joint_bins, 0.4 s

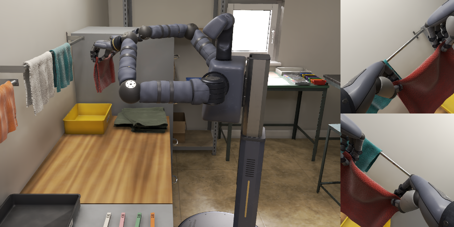R joints 130 38 -114 97 62 -42 66, 670 -117 441, 52 14 -84, 82 21 54, 1, tips 15 33 125, 20 50 125, 4 49 126, -11 44 120, -28 48 109. L joints 89 25 -56 98 35 -81 50, 654 60 439, 53 -9 -84, -83 14 -54, 0, tips 15 -36 124, 17 -53 125, 2 -49 127, -11 -45 120, -28 -49 109. Torso joints 670. Base. Camera -76 1547 731, 22 -92 -33, -97 -24 1

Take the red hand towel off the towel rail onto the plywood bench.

123 128 128 131 121 126 135 0 128 128 128 128 128 128 128 128 128 128 128 128 128 128 128 121 132 128 130 127 134 126 0 128 128 128 128 128 128 128 128 128 128 128 128 128 128 128 128 128 128 128
